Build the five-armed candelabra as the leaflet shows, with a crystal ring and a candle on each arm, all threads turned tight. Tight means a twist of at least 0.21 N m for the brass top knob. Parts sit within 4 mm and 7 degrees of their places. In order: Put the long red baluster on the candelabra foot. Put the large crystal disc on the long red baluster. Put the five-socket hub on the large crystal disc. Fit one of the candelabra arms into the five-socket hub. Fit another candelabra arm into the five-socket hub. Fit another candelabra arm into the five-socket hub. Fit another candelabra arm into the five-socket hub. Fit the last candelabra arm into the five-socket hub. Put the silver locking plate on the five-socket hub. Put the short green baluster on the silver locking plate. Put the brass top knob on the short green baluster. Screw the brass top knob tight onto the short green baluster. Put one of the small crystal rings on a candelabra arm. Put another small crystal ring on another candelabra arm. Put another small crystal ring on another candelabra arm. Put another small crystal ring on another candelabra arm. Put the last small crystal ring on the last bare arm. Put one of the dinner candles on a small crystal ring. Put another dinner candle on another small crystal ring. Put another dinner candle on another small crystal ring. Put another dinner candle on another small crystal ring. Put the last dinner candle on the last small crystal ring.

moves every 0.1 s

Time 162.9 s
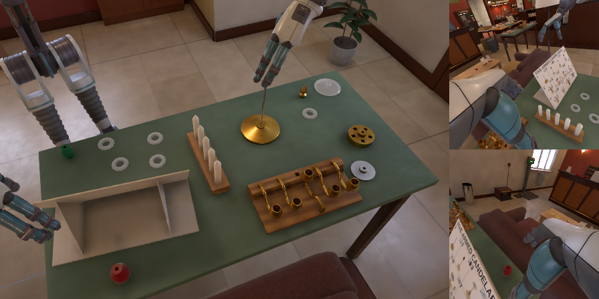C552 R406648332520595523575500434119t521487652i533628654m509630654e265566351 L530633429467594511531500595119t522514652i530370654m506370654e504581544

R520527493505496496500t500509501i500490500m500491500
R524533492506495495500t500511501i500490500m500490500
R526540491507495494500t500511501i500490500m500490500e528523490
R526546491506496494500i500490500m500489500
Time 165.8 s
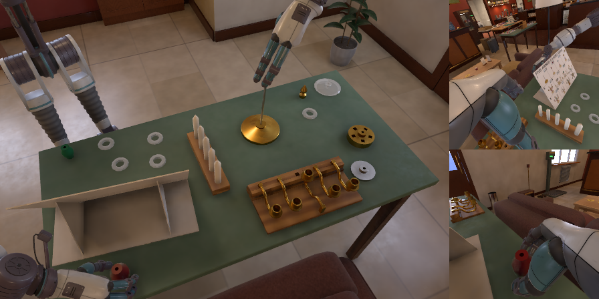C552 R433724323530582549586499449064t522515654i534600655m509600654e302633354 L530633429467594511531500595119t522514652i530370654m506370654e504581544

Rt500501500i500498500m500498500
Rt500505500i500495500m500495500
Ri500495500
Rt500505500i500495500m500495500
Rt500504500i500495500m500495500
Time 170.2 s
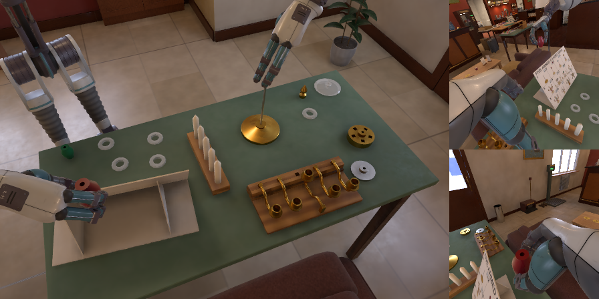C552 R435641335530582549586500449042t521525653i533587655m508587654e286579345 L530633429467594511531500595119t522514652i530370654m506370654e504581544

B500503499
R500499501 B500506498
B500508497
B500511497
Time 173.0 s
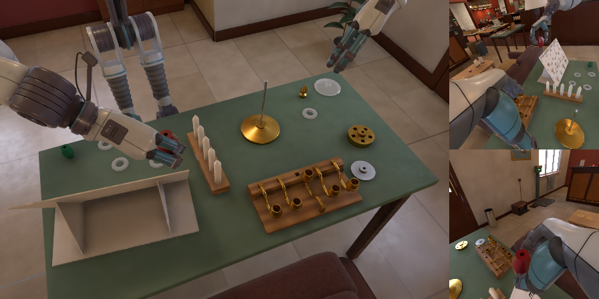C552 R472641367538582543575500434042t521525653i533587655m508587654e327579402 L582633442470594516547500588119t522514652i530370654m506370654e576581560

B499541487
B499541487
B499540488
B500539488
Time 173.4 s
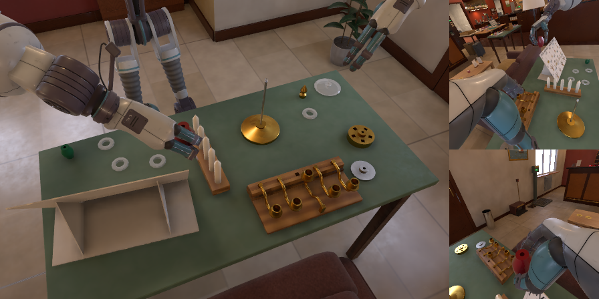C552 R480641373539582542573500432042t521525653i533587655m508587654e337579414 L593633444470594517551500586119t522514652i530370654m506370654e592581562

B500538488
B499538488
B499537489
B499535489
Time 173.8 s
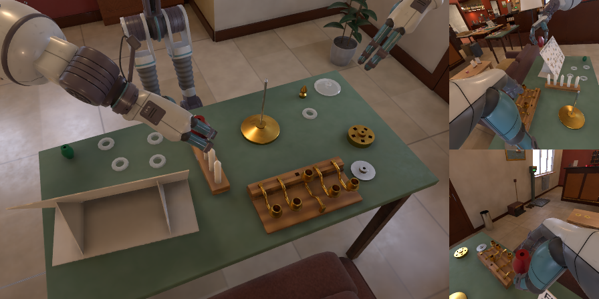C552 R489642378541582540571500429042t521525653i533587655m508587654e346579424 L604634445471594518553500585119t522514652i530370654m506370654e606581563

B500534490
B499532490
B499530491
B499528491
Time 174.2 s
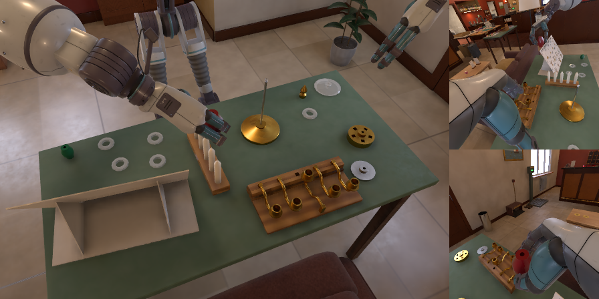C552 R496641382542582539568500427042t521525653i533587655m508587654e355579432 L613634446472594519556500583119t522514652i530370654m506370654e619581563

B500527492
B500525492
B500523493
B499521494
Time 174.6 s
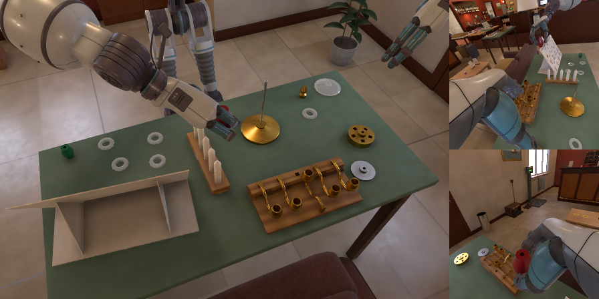C552 R501641385543582538567500426042t521525653i533587655m508587654e361578438 L620634446472594520558500582119t522514652i530370654m506370654e629581564

B499519494
B500516495
B500514495
B500512497
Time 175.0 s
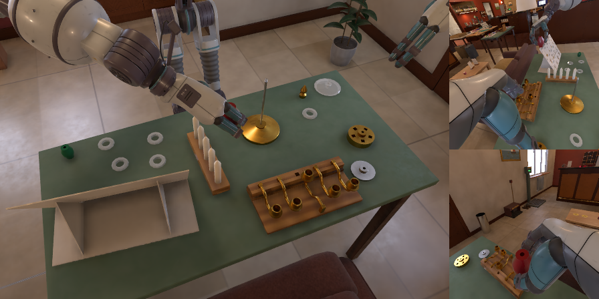C552 R505641387543582537566500425042t521525653i533587655m508587654e366578442 L624633447472594520559500581119t522514652i530370654m506370654e635581564

B500509497
B500507498
hold
B500502499
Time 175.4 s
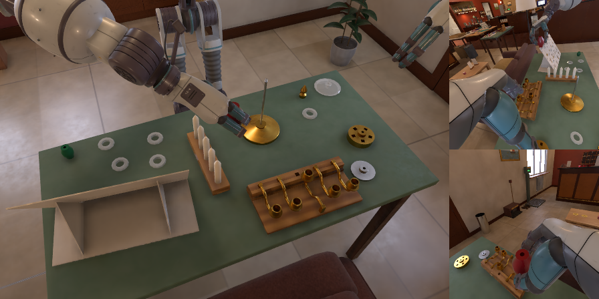C552 R507641388544582537565500424042t521525653i533587655m508587654e368578444 L627634446472594520560500580119t522514652i530370654m506370654e638581564

hold
hold
hold
hold
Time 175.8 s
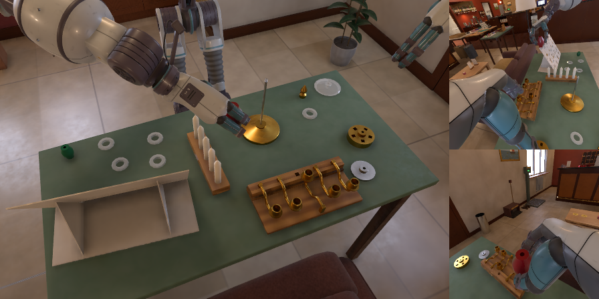C552 R506641388544582537565500424042t521525653i533587655m508587654e368579444 L626633446473594520560500580119t522514652i530370654m506370654e638581563

hold
hold
hold
R503501508500499500500
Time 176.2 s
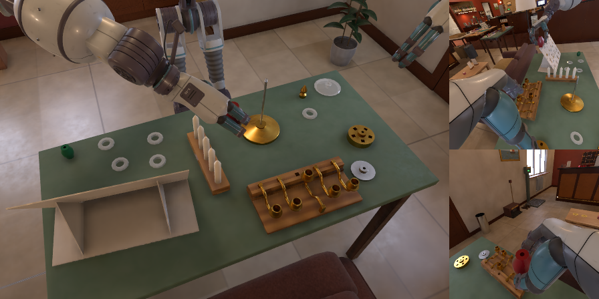C552 R507641388544582537565500424042t521525653i533587655m508587654e368579444 L626633446473594520560500580119t522514652i530370654m506370654e638581563

R508503518500497500500
R513505529500496500500
R516505536500495500500
R518506543500494500500e503494499
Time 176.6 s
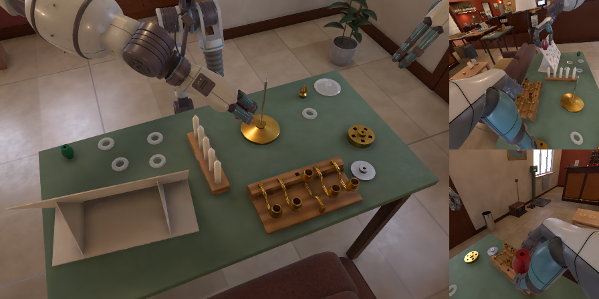C552 R512644401541582540570499428042t521525653i533587655m508587654e368579444 L626633446472594520560500580119t522514652i530370654m506370654e638581563

R520508547500493500500
R521508549500493500500
R521509549500493500500
R521508549500493500500e512493495
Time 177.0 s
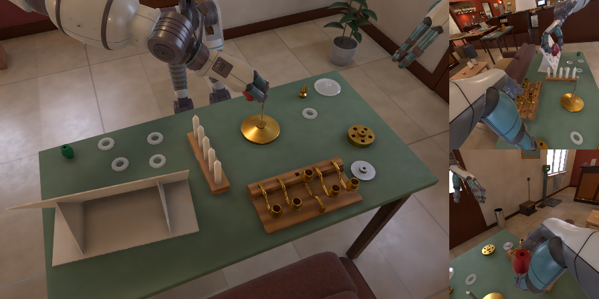C552 R520647422537582543576499435042t521525653i533587655m508587654e371577443 L626634446472594520560500580119t522514652i530370654m506370654e638581563

R521508549501493500500e515491494
R522507549501493500500e518493493
R521509549500493500500
R521508548500493500500
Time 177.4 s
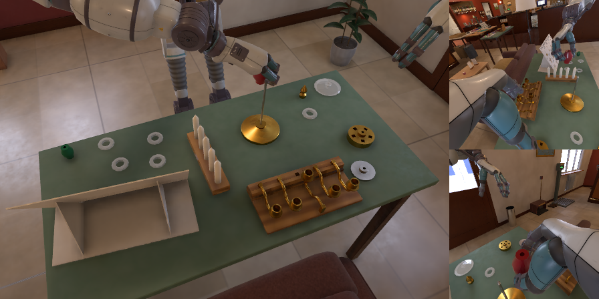C552 R528651443533582547583499444042t521525653i533587655m508587654e378573440 L626634446472594520560500580119t522514652i530370654m506370654e638581563

R520508546500494500500
R517512539500495500500
R513516529500496500500e519504493
R507518516e512507495
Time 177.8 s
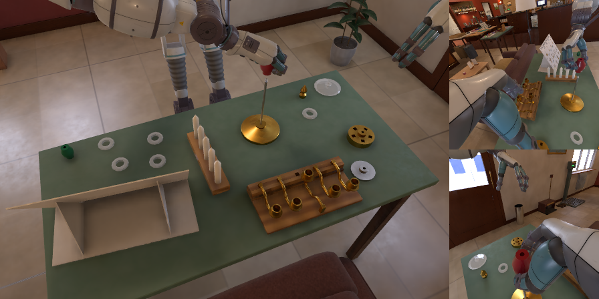C552 R534657458529582549586500449042t522525653i533587655m508587654e387574437 L626634446472594520560500580119t522514652i530370654m506370654e638581563

R503515507
R500508501
hold
hold
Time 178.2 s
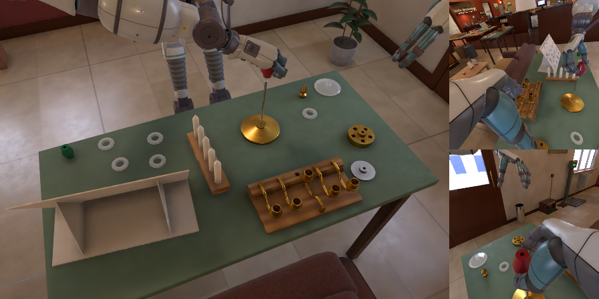C552 R534660459530582549586499449042t522525653i533587655m508587654e389576436 L626633446473594520560500580119t522514652i530370654m506370654e638581563

hold
hold
hold
hold
R499499499
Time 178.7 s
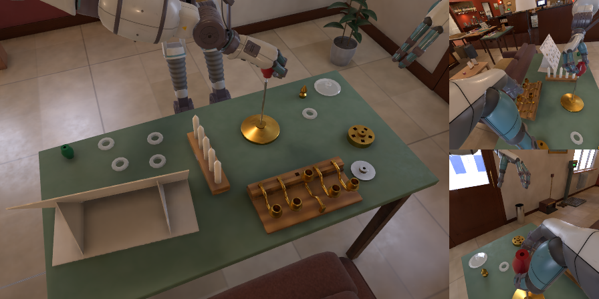C552 R535660459529582549586499449042t522525653i533587655m508587654e389576436 L626634446472594520560500580119t522514652i530370654m506370654e638581563

hold
hold
hold
R500503501500499500500
R499506501
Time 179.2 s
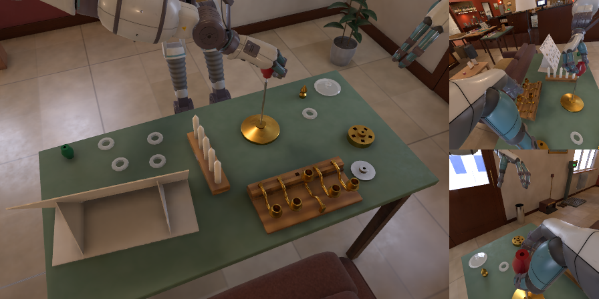C552 R534660459529582549586499450042t522525653i533587655m508587654e389576436 L626633446473594520560500580119t522514652i530370654m506370654e638581563

R499508501
R499506500
R500505500
R500505500
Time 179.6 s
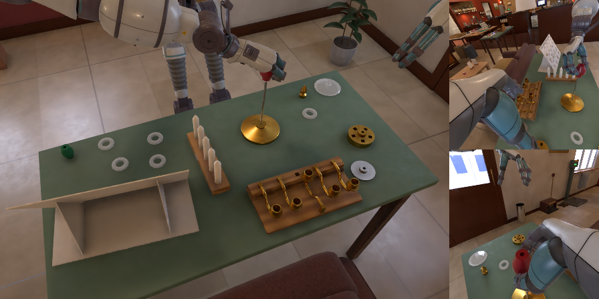C552 R534663459529582549587499450042t522525653i533587655m508587654e389578436 L626633446473594520560500580119t522514652i530370654m506370654e638581563

R500505500
R500505500499500500500
hold
hold
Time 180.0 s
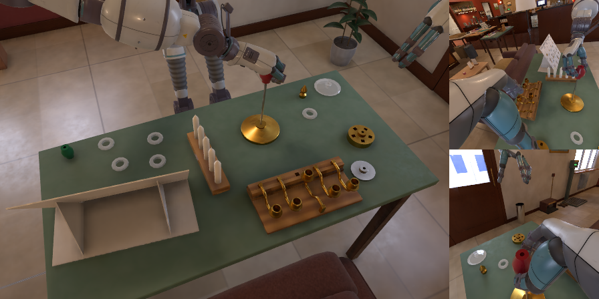C552 R534665459529582549587499450042t522525653i533587655m508587654e389580436 L626634446473594520560500580119t522514652i530370654m506370654e638581563

hold
hold
R499509500
R499520500e503512499
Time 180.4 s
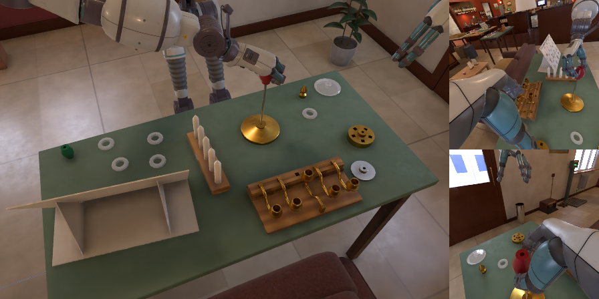C552 R534668459529582549587499450042t522525653i533587655m508587654e389581436 L626633446473594520560500580119t522514652i530370654m506370654e638581563

R500530500e504520499
R500533500500500499500e504524499
R500535500e503526500
R499536500e503528501
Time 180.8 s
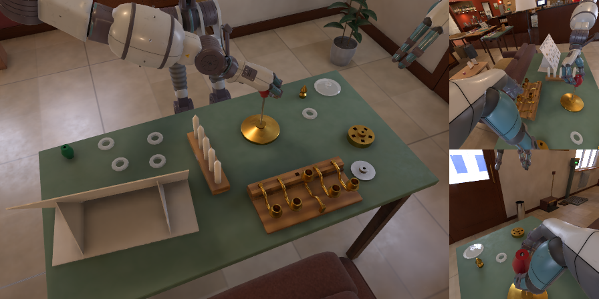C552 R534682459529582549587499450042t522525653i533587655m508587654e391590436 L626634446473594521560500580119t522514652i530370654m506370654e638581563

R500535499e503527502
R499536500t501524495i499487497m500489496e504527502
R499537500e504528503
R500536500500501500500e504527503
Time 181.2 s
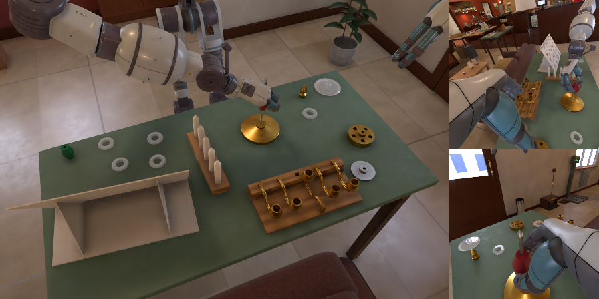C552 R534697459530582549587499450042t521525653i534587655m509587654e393601436 L626633446473594520560500580119t522514652i530370654m506370654e638581563

R500535499e505526504
R499535500
R499532499
R499528500
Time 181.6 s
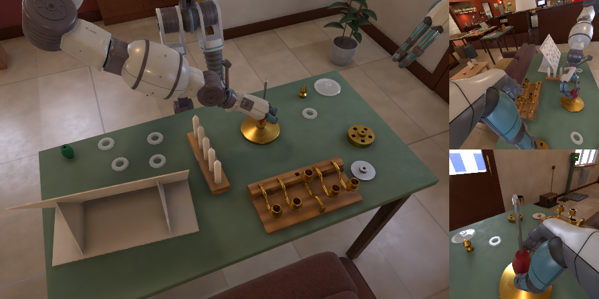C552 R534711459530582549586499450042t521525653i534587655m509587654e396610438 L626633446473594520560500580119t522514652i530370654m506370654e638581563

R500520500
R500513500
R499506500
hold
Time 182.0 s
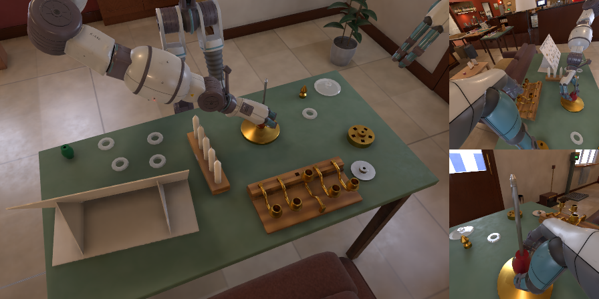C552 R534715459530582549586498450042t521525653i534587655m509587654e397614438 L626633446473594520560500580119t522514652i530370654m506370654e638581563

R499503500
hold
hold
Li499500500m500508500
Li496500500m500532494
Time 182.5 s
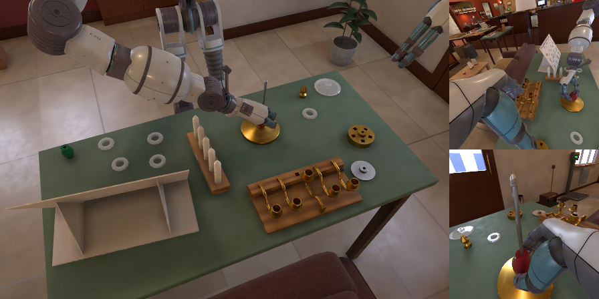C552 R534715459530582549586498450042t522525653i534587655m509587654e397614438 L626634446473594520560500580119t522514652i530370654m506372654e638581563

Li494500499m501561471
Li493500499m502562446
Lm502537453
hold
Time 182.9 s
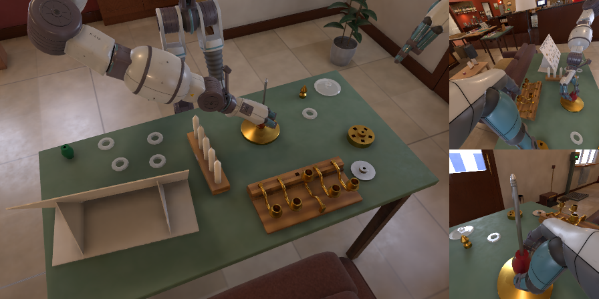C552 R534715459530582549586498450042t522525653i534587655m509587654e397614438 L626633446473594520560500580086t522514652i522371653m508443605e638581563

Lm501503491
Lm501501494
hold
hold
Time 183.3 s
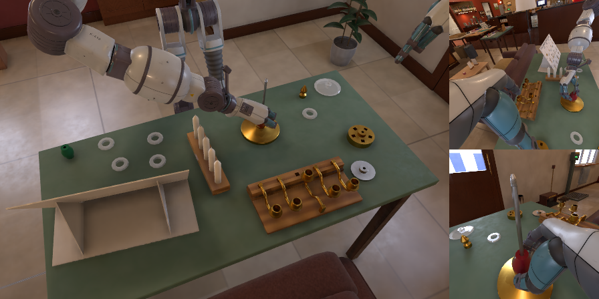C552 R534715459530582549586498450042t522525653i534587655m509587654e397614438 L626633446473594520560500580085t522514652i521370653m509446594e638581563

hold
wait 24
Rt501515497i499492498m500494498 L499507505t500497501i500510502
Rt500502500i500499500m500499500 L497515512501501501500t500494501i500513502
Rt500499500i500501500m500501500 L496525520t500491501i500514501
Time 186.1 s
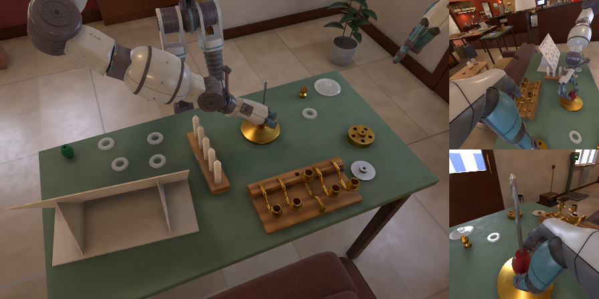C552 R534716459530582549586498450043t522524653i534587655m509587654e397614438 L626636449472594521560500580078t522511653i521380654m509446593e638582566

L494530524501502501500t500490500i500511500
Rt499500500i500501500m500501500 L494535529501502501500t500490500i500510500
R499499500t500499500m500501500 L493538531501502502500t500490500i500510497e503508525
R498492497t500496500i500504500m500504500 L492541533501502502500t500490500i501511491
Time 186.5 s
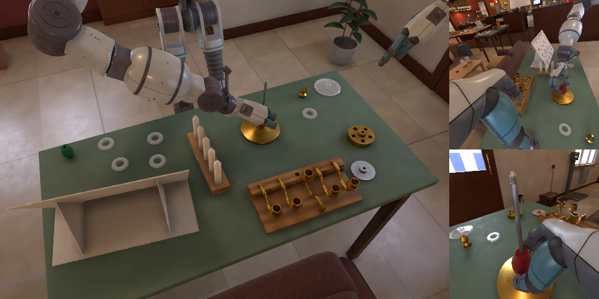C552 R534716459530582549586498450046t522522654i534589655m509589654e397615439 L623650460472593523562500578057t522498653i522395654m509446593e640586575

R496483493t499493500i499510500m500509500 L492540533501502502500t500490499i502510486
R494476490t499493500i499512500m500510500 L492541534501502501500t500490495i503509485
R493474490t500497500i500507500 L492541534502502501500t501489487i501503492
R490472490500499500500i500502500 L492541533502502502500t502489482i501504496
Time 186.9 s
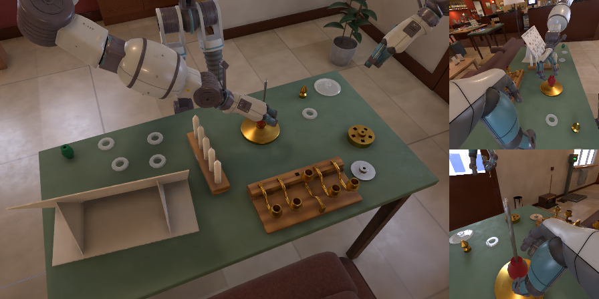C552 R532707455530582549586498449064t521516654i533601655m509599654e396604437 L619667475471592525564499576036t523483648i524407637m509446593e640590585

R486473489499498500500i500499500 L492540532501502502500t501491485
R478477489498497501500e520425491 L493538530501502501500t501496493e500503515
R471482490498496502500e523423495 L494534528501501501500t500497498i500501499
R467484490498496502500e520431500 L494530525501501501500t500499502i501504498m500500498
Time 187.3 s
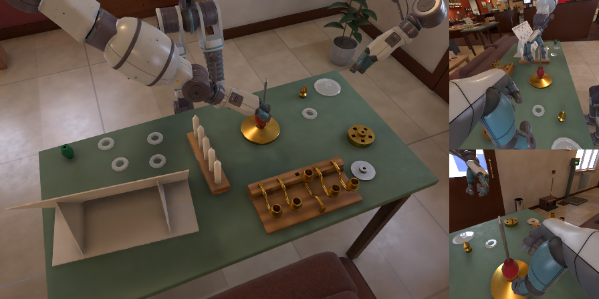C552 R523697450529583547588497452064t522516653i533600655m509600654e399579434 L616683487469591528566500575026t524475634i525410635m509446593e640592592

R468487493498495502500e512447503 L495527523501501501500t500501500i500501500m500500499
R470489492498496502500e497467504 L494526521501502501500t500501500i500501500
R471490492498496502500e484481506 L495524519t500499499i499498501
R471490492498496502500e477487507 L494524519501501501500
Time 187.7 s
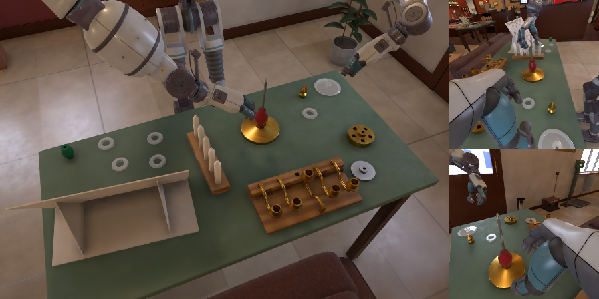C552 R510693447525585546590497457064t522516653i533600655m509600654e396565436 L613694496468590529568500573025t524475634i525412635m509446592e640594595

R472488491497496502500e475488509 L495522519501501501500i500499500
R471490493498496502500e474492509 L495525521
R470488491498496502500e470492511 L496525521501501500500
R466487491498495502500e467493513 L495529524501502501500
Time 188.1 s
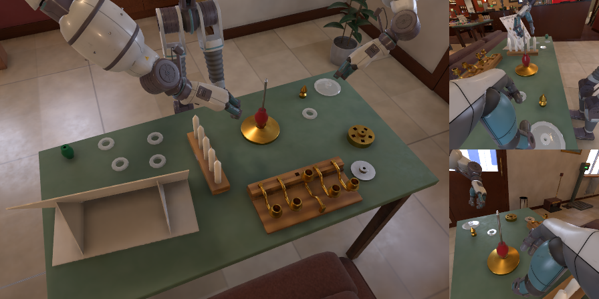C552 R498688443521588544592497462064t522516653i533600655m509600654e384562440 L611704505468589531569500573025t524473633i525411635m509446592e639596597

R463485489497495502500e464493516 L494529524501502501500
R458484487497495502500e460493519 L494528523
R455482486496494502500e457495522 L495525521501501501500
R452482487496494503500e457497524 L496521517
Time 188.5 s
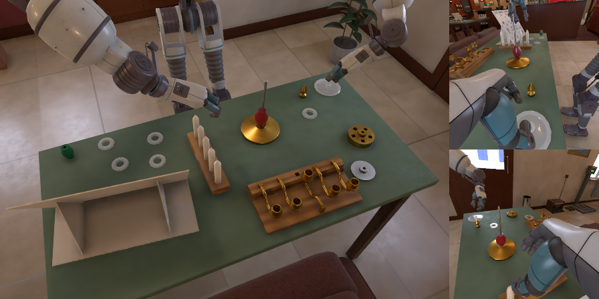C552 R481681438516590540595497469064t522516653i533600655m509600654e366560447 L608716515467588533570500571025t524473633i525411635m509446592e639598598

R453480486496494503500e459497526 L497514511500501500500
R454481487497494502500e459502527 L498507506
R456482488497494502500e459509528
R460486489497495502500e463516526
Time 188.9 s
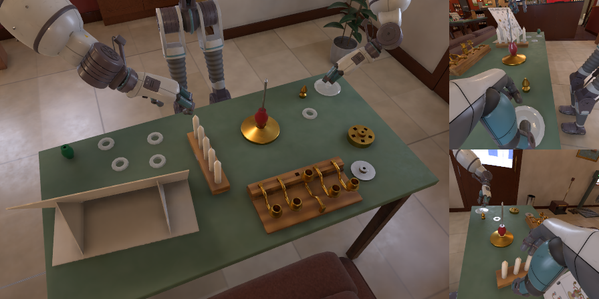C552 R461674432510593536597498477064t522516653i533600655m509600654e348561459 L607720518467588533571500571025t524473633i525411635m509446592e639599598

R468486490498496502500e469518523
R476490493499497502500e478516517
R484494495499497501500e486513511
R493496497e493506506 L501500499
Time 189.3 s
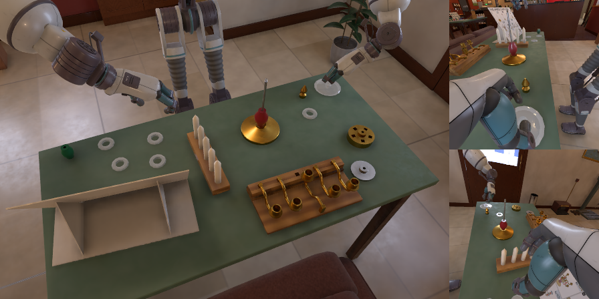C552 R450669428507594533598499482064t522516653i533600655m509600654e338568467 L607719518467589533571500571025t524473633i525411635m509446592e639599598

Re498503501
hold
hold
L500507499
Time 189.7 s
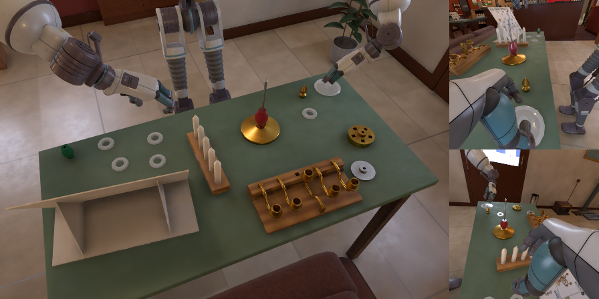C552 R450669428506594533598500482064t522516653i533600655m509600654e337568467 L608720518467589533571500570025t524473633i525411635m509446592e639599599

L500516500
L500523501
L501523500500500500500
L500521500
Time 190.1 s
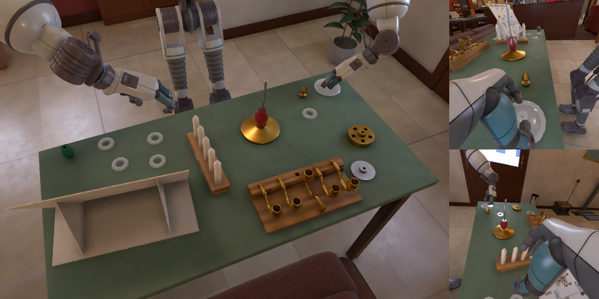C552 R450669428506594533598500482064t522516653i533600655m509600654e337568467 L607728518467588533571500570025t524473633i525411635m509446592e638603594

L500516500
L500509501
hold
L500502501
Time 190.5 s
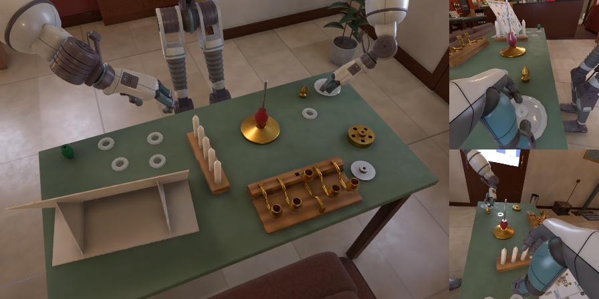C552 R450669428506594533598499482064t522516653i533600655m509600654e337568467 L608731518467588533571500570024t525473633i525411635m509446592e638605592

hold
Lt500498500i500501500
Lt499495500i500504500
hold
Li500504501
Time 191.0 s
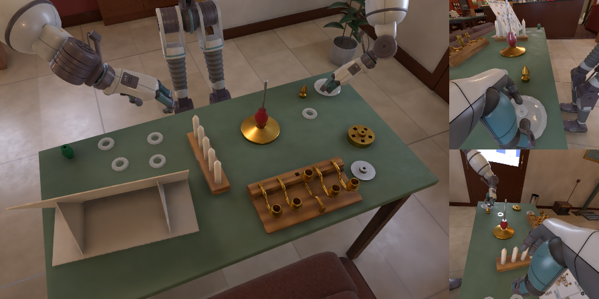C552 R450669428506594533598499482064t522516653i533600655m509600654e337568467 L608732518467588533571500570019t525470633i525414634m509446592e638605593

Li500504501
Lt499498501i500504501
Lt499498500i500505500
Lt500497500i501505500
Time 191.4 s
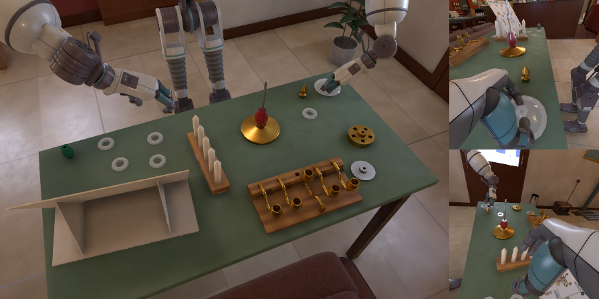C552 R450669428506594533598499482064t522516653i533600655m509600654e337568467 L608732518467588533571500570015t525468633i526419635m509446592e638605593

Lt499496500i500499500
Li500499500
Lt499499500
Lt500499500i501505499m500500499
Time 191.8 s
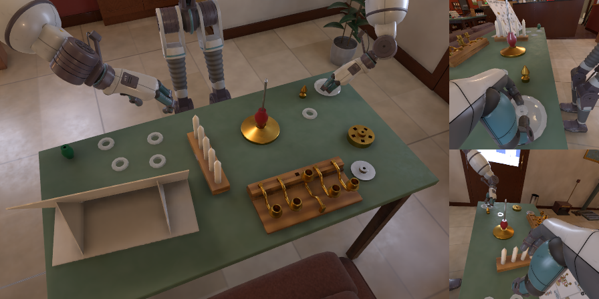C552 R450669428506594533598499482064t522516653i533600655m509600654e337568467 L608732518467588533571500570012t525465633i526419635m509446592e638605593

Lt500495498i501509497m500500496
Lt500492497i501511496
L500500501m500500496
L500491501t500491497i502510496m500500496
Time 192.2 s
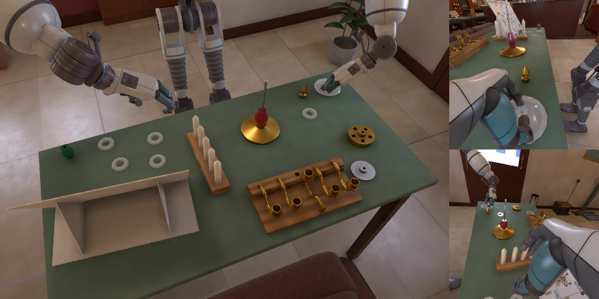C552 R450669428506594534598499482064t522516653i533600655m509600654e337568467 L607732518467588533571500570010t525464632i526421635m509446588e638605592

L499481499t500493498i501509497m500500496
L493469494i501508497m500500496
L485462488t500495498i501507497m500500496e502484507
L479459483t501494498m500500496
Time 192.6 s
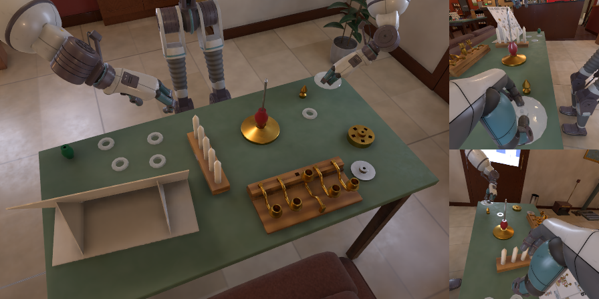C552 R450669428506594533598499483064t522516653i533600655m509600654e337568467 L604718514467589533571500570010t524464633i526422635m509446582e639600597

L474458479t501492497i502509496m500500497
L472458479t501491497m500499497
R500500500 L472457478i502510496
L472457478t501490496i501511495m500499499
